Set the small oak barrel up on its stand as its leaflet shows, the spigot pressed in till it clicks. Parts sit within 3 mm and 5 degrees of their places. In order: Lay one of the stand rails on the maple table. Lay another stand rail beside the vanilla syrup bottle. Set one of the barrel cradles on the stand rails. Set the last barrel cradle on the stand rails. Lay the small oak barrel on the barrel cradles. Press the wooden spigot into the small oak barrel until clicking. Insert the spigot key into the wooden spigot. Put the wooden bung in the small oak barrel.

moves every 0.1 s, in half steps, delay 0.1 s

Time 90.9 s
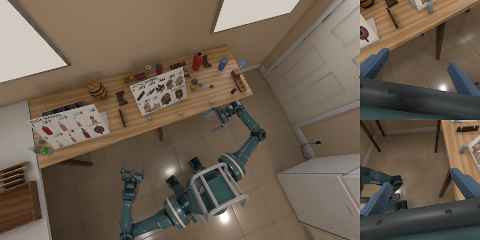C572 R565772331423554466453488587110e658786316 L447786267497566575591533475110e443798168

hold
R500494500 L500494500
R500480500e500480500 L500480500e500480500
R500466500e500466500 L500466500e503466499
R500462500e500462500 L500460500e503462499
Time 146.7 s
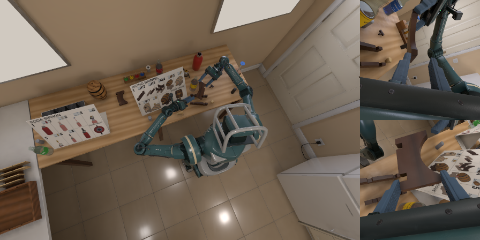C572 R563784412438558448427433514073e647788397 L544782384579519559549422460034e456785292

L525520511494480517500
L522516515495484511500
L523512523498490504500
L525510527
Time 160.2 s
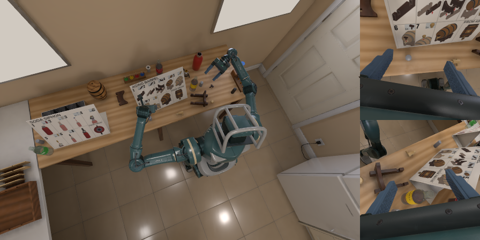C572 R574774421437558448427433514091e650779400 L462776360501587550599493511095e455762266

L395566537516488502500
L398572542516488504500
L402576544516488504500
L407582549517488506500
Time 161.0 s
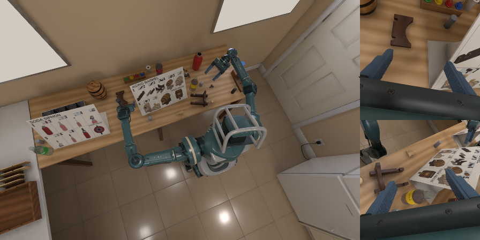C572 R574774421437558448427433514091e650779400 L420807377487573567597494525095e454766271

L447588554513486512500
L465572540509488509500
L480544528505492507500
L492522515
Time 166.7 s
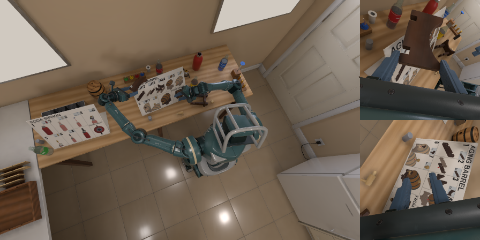C572 R510773374431572506432432528035e611765397 L445772384574545550567462436072e455763303

R459498473506512499500 L601562432502546480500
R481498490 L593568435502542482500
R496500498 L580566439502534484500
L558554453499526488500
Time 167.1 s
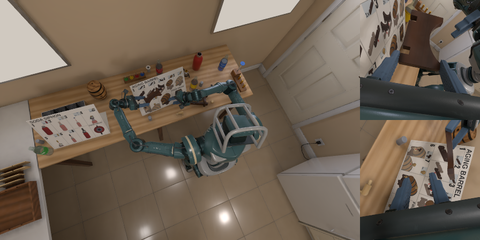C572 R504773370432572511433432530035e604762394 L463783372590535528542458419072e453770294

R500500500 L536538470499516494500
L518522484498508498500
hold
hold
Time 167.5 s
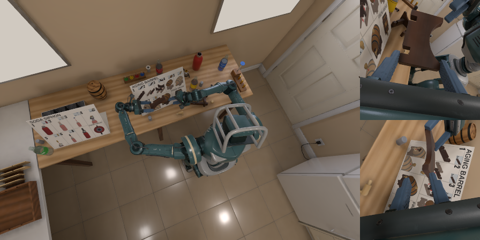C572 R504773370432572511433432530035e604762394 L470789366593531519531457415072e453773290

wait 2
R500500500502500500500
R494504501503502508500
R479510505505504521500
R471516508508506531500
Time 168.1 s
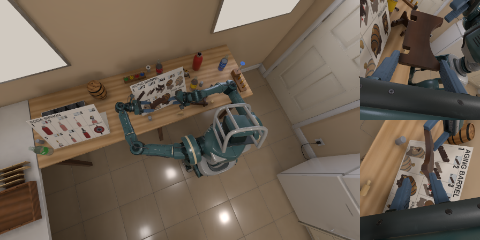C572 R503773370428569513437428530035e605765395 L470789366593531519531457415072e453773290

R469518506510506535500e506554499
R469518506507504527500
R469518506504502513500
R469518506 L500500500
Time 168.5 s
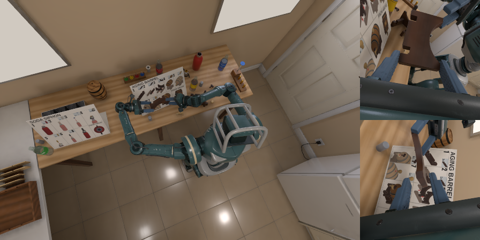C572 R496777372416552519454415527035e605773394 L470790366593531519531457416072e453773290

R469520506
R473518507
R481512506
R490506503
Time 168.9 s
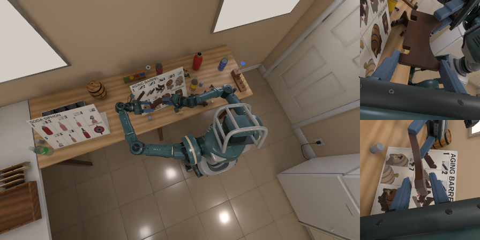C572 R490781374416551520454415527035e601775392 L470790366593531519531457416072e453773290

hold
hold
R500500500500500502466
hold
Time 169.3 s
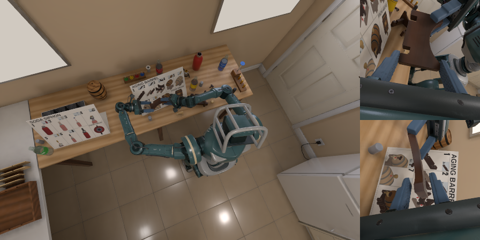C572 R489782374416551520454415527035e601775392 L470790366593531519531457416072e453773290

hold
hold
hold
L500500500500500498500
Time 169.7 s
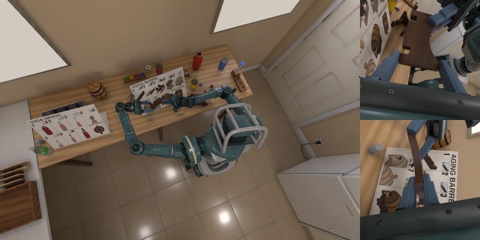C572 R489782374416551520455415527014e601775392 L470790366593531519531457415072e453773290

hold
hold
R500498500500500500500 L500500500500500500518
hold
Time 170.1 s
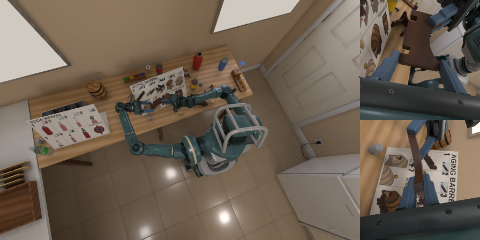C572 R489782374416551520455415527014e601775392 L470790366593531519531457415072e453773290

hold
hold
R502498498 L494498499
R513492496 L465488494
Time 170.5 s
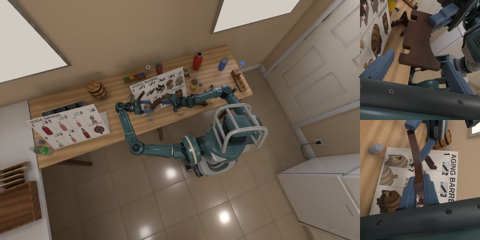C572 R489782374416551520455415527014e601775392 L470790366593531519531457415090e453773290

R527480497498502500500 L439480488496500501500
R541448509490510499500 L457490493480492518500
R556422519480522496500 L492502501463486536500
R577444528468536494500 L512508503458478545500
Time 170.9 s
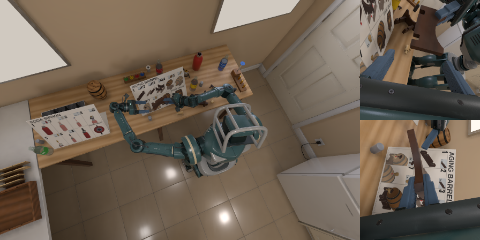C572 R496774375418553521456417534014e605770394 L461787365590540519538451422090e453770292

R588488535461548493500 L517510508464472550500
R588522537458556495500 L523508513475466551500
R582540534460560497500 L532504518488462551500
R577552530464562500500 L543502524500458548500
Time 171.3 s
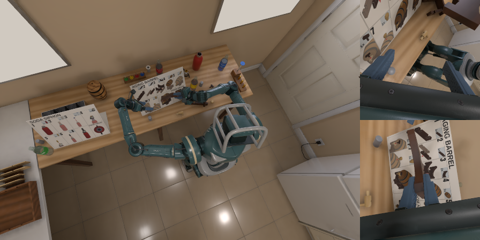C572 R512771381428562531468431565014e610770397 L465789367568571521567453443090e453766286

R573558529468564502500 L557498531514456546500
R567562529471566504500e528516505 L576492538532460536500
R563564526473566507500e533488510 L592488542543468526500
R560564524479568509500e531474512 L601484543549478514500
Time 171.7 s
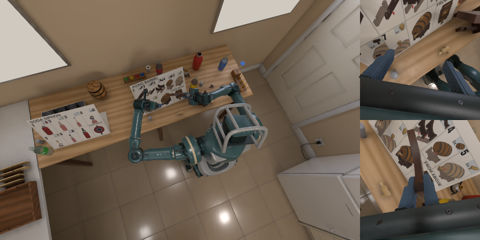C572 R530784388447571546512453587014e619775399 L480788375527583549594488469090e453763276

R556564521482568512500e523476509 L600484539546488504500
R550560520486568514500e511472505 L577488528532496498500
R546560518488568517500e507474505 L552494517518500498500
R540560517491568521500e498478502 L525498507508500499500
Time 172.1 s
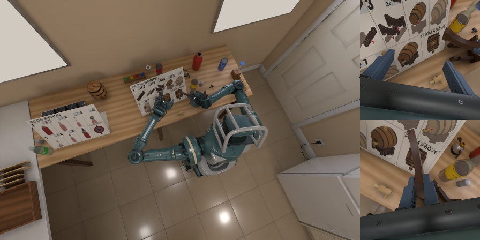C572 R540796392464574557552465578014e622771400 L497786381519567572597499475090e453764277

R536558515497566524500e486476498 L508500503
R533556512501566524500e478478497 Le498496500
R529552512505566527500e465480492
R523550509508562529500e459482489
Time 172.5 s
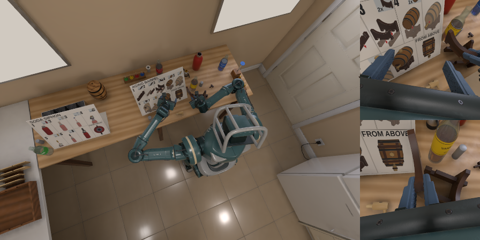C572 R549811396486571569591482537014e617765399 L500785383519564574597500475090e453764278

R519544506511556528500e459486489
R514532504509542521500e463488487
R508520503506526515500e475486491
R504508502503512508500e487490494
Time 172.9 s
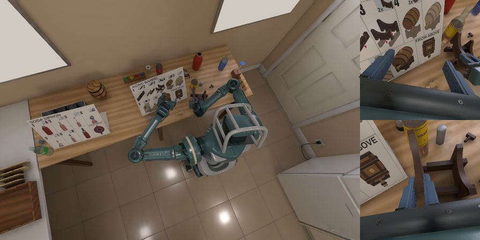C572 R553819397501565576600498501014e610762397 L500785383519564574597500475090e453763278

hold
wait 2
R500500500
hold
L498500498
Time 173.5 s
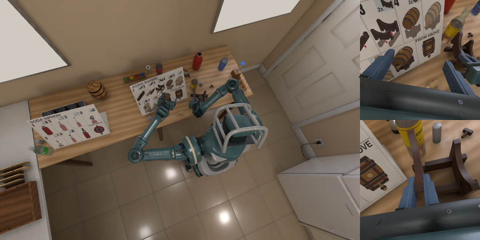C572 R553820397502564577600500498014e610761397 L500785383519564574597500475090e453763278

hold
hold
hold
R504508497
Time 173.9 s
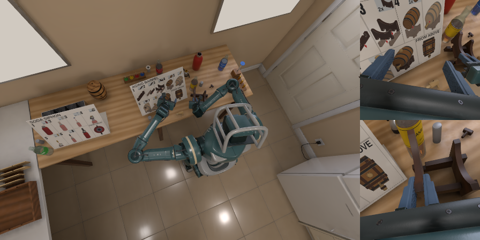C572 R553820397502564577600500498014e610761397 L500785382519564574597500475090e453763278

R507516495498502500500e494494497
R506516497e494490497
R504512499e494488497
R502512498e494492497
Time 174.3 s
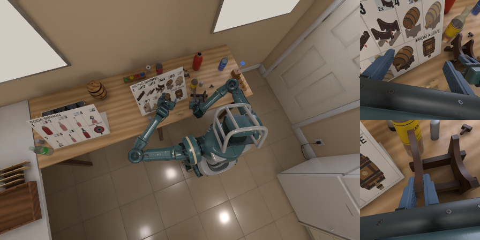C572 R554823397502565576600500497014e609760396 L500785382519564574597500475090e453764278

R500514498e492492497 L500498500
R500516500e492490497
R500514500e492490497
R500508500e494496497
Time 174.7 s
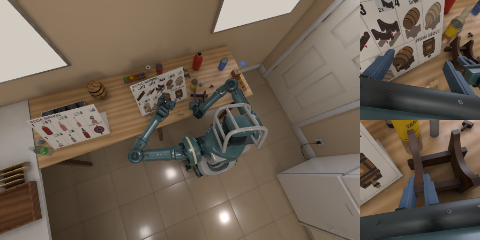C572 R554827397502565576600500497014e607758395 L500785382519564574597500475090e453764278

Re500496500
hold
hold
hold
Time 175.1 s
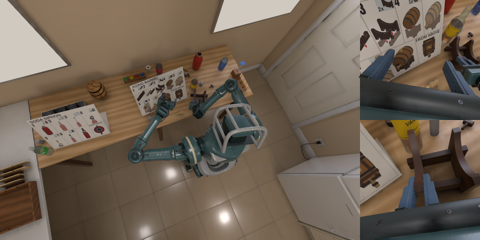C572 R554827397502565576600500497014e607758395 L500785382519564574597500475090e453764278

hold
R500504500
R500508500
R500514500500500502500
R500518500
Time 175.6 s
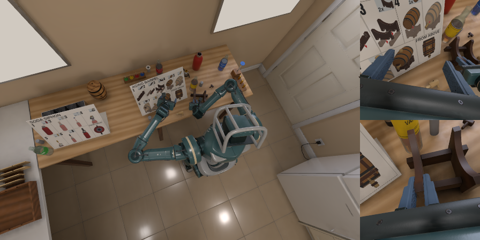C572 R554828397502565576600500497014e606759395 L500785382519564574597500475090e453764278

R500512500
hold
hold
R500512500
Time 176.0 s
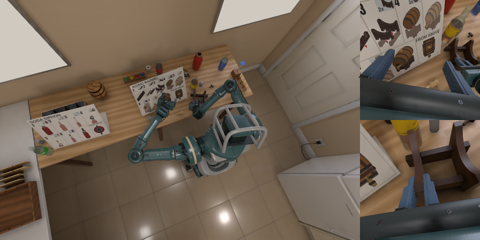C572 R554830397502565576600501496014e606760395 L500785382519564574597500475090e453764278

R500522500
R500516498
R500506498
hold
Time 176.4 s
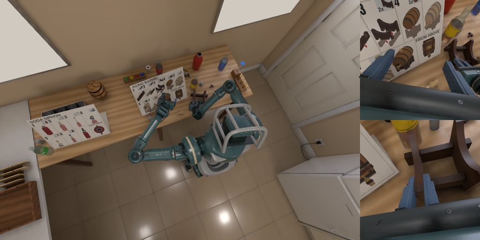C572 R554832397502564576600501496014e606762395 L500785382519564574597500475090e453764278

hold
R500506500496500500520
hold
hold
hold
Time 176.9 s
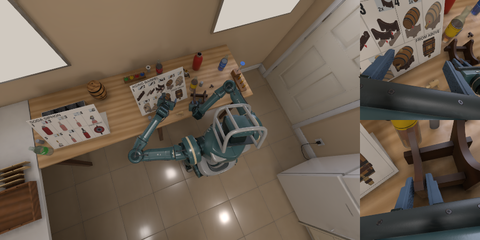C572 R554833397502566575600501497027e606762395 L500785382519564574597500475090e453764278

hold
hold
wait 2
R500482500
R500462500
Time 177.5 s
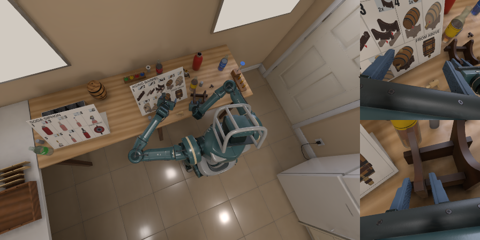C572 R554833397502566575600501496034e606762395 L500785382519564574597500475090e453764278

R500448500
R500448498
R500466500
hold
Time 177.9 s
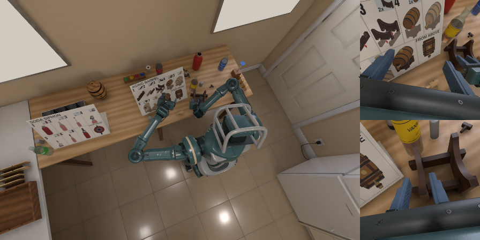C572 R554822396502566575600501497034e608756396 L500785382519564574597500475090e453764278

hold
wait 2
Re494494497 Le500494498
R500494500 L500492500
R500480500e498478500 L500480500e500478498
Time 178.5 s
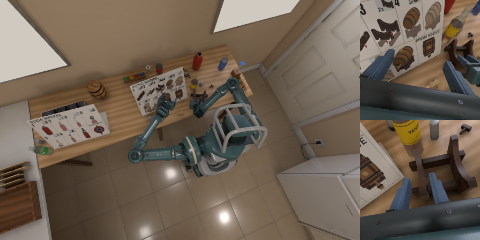C572 R554822397502566575600501497034e608754396 L500785382519564574597500475090e453763278

R500466500e498466500 L500468500e500464498
R500454500e498456500 L500456500e500452498
R500448500e500450500 L500446500e500452500
R500444500e502448500 L500442500e500452502
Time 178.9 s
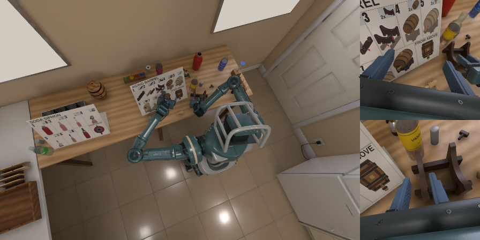C572 R554813396502566575600501497034e608745396 L500777382519564574597500475090e453754278

R500446500e500452500 L500448500e500454502
R500454500e498456500 L500456500e500454500
R500458500e498456500 L500458500e500456500
R500454500e498454500 L500452500e500454500
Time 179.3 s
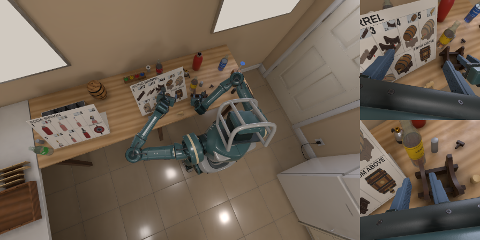C572 R554802396502566575600501497034e608735396 L500766382519564574597500475090e453744278

R500454500e498454500 L500454500e500454500
R500456500e498456500 L500456500e500456500
R500458500e498458500 L500458502e500456498
R500468500e496462500 L500468500e500456498
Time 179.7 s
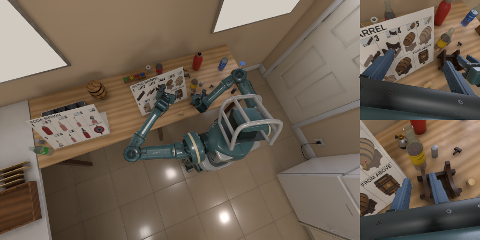C572 R554792396502566575600501497034e608725396 L500755382519564574597500475090e453734278

R500482500e498476500 L500480500e498470498
R500494500 L500494500
hold
hold
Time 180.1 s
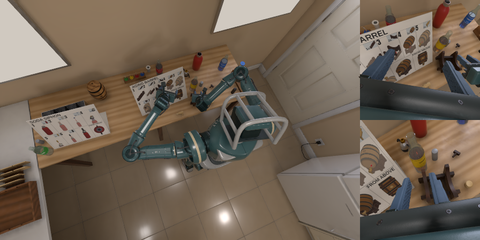C572 R554789396502566575600501497034e608722396 L500752382519564574597500475090e453730278

hold
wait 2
B500503502
B501507506
B502511509
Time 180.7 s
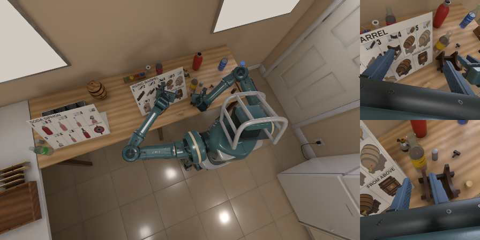C572 R553789396502566575600501497034e606722395 L499752382519564574597500475090e452730276

B502515513
B502519516
B502523519
B502526521
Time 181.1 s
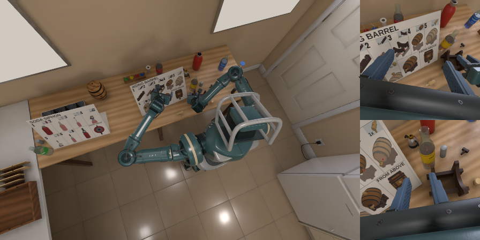C572 R542789393499566575600501501034e593722394 L488752376516564575598500479090e445730268

B502529524
B503532526
B503534527
B503535529
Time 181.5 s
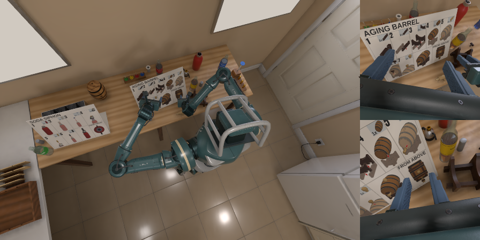C572 R522789385493566575600501509034e572722390 L470752365510564576599500487090e434730253

B503536530
B503538531
B503538532
B503538532
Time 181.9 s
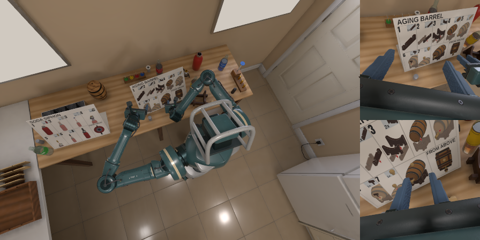C572 R498789374486566574598501518034e547722384 L448752349503564576600500496090e423730234

B504537531
B504537530
B503535529
B502533527
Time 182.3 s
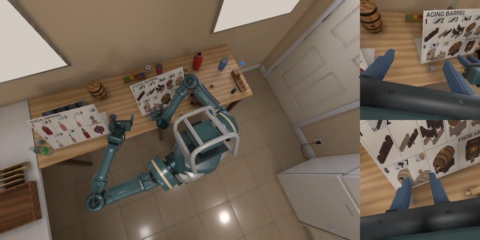C572 R475789361479566572596501527034e524722375 L427752331496564576600500505090e413730215

B502531525
B503528523
B503525521
B502522518
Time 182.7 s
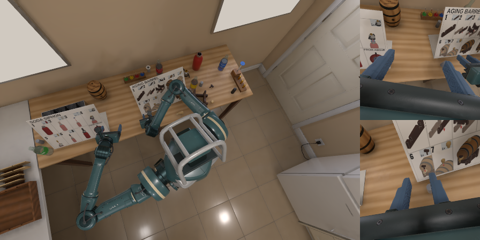C572 R459789350474566571594501533034e510722369 L414752317491564576599500512090e409730202

B502518515
B501514512
B501510509
B501506505
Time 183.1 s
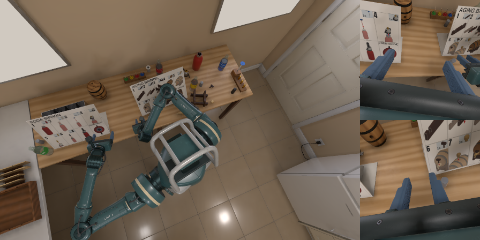C572 R449789341471566570593501538034e498722363 L405752306487564575599500517090e405730192

B501503503
B504504505
B510508510
B517515517
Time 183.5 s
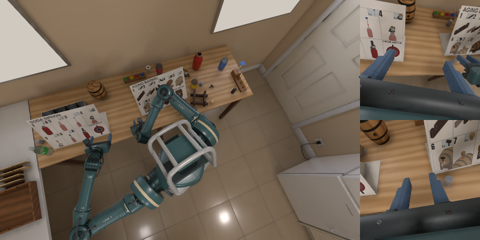C572 R445789339470566569592501540034e492722361 L402752303486564575598500519090e403730188

B523520524
B529526531
B534530536
B537533540
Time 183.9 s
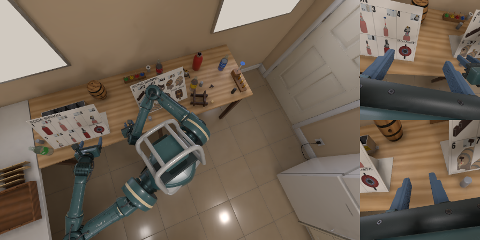C572 R425789334464566566588501547034e467722359 L385752295480564574596500526090e394730179

B540535543
B541537544
B542538545
B541537545
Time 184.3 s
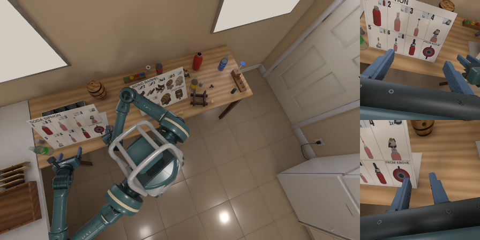C572 R396789323457566562583501556034e440722354 L361752280472564571593500537090e385730167

B541536544
B538534541
B534531536
B530526532
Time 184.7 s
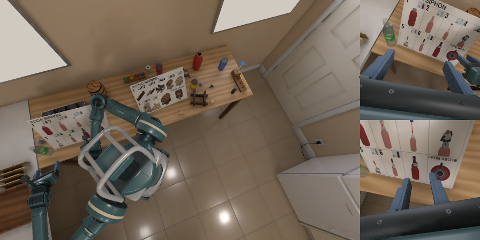C572 R362789305449566555573500568034e398722340 L333752256462564566586500550090e373730147

B525522527
B519517521
B513511513
B506505506
